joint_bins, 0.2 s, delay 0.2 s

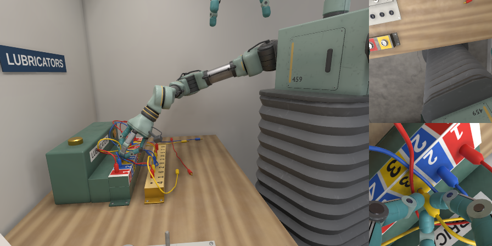R joints 65 47 -77 100 59 -78 81, 638 -281 119, 64 -5 -77, 77 3 63, 11, tips 0 -17 147, 12 0 144, -11 1 144. L joints 130 9 -85 84 -98 129 -54, 383 -22 519, 0 0 -100, 0 -100 0, 142, tips 0 82 147, 71 -41 147, -71 -41 147. Torso joints 473. Base. Camera 713 440 384, -39 -89 -23, -91 40 -3

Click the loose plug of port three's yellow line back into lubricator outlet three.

126 128 128 127 126 130 128 0 128 128 128 128 128 128 128 128 128 128 128 128 128 128 128 128 255 128 128 128 128 128 128 128 128 128 128 128 128 128
